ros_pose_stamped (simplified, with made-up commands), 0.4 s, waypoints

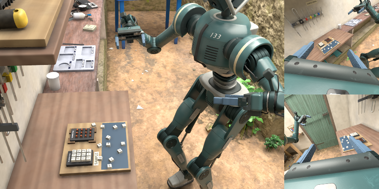R 405 -176 305, 37 92 -13, 92 -39 -10, 110. L 354 388 358, 52 -80 -30, -82 -37 -44, 110. Base. Camera 932 889 900, -39 -70 -60, -88 47 3
right_pose: {position: {x: 0.4052, y: -0.1765, z: 0.3049}, orientation: {x: -0.645, y: -0.389, z: -0.527, w: 0.393}}
right_gripper: {position: 0.1100}
left_pose: {position: {x: 0.3536, y: 0.3876, z: 0.3576}, orientation: {x: 0.600, y: -0.540, z: 0.571, w: 0.149}}
left_gripper: {position: 0.1100}
base: {forward: 0.0000, left: 0.0000, turn_left: 0.000}

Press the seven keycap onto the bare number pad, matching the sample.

right_pose: {position: {x: 0.4063, y: -0.1756, z: 0.3046}, orientation: {x: -0.645, y: -0.389, z: -0.527, w: 0.393}}
left_pose: {position: {x: 0.3547, y: 0.3884, z: 0.3569}, orientation: {x: 0.600, y: -0.540, z: 0.571, w: 0.150}}
base: {forward: 0.0523, left: 0.0495, turn_left: 0.000}
